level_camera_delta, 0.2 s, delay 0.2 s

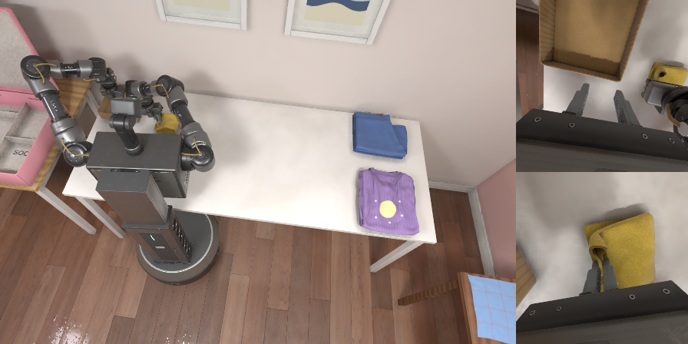R -507 1510 1161, 21 98 -1, 98 -21 -4, 6. L -686 1373 1168, 1 100 8, 99 0 -11, 46. Base. Camera 2344, 3 88 48, 100 -4 0

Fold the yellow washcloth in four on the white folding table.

R500500500500500500524 L500500500 B500500500
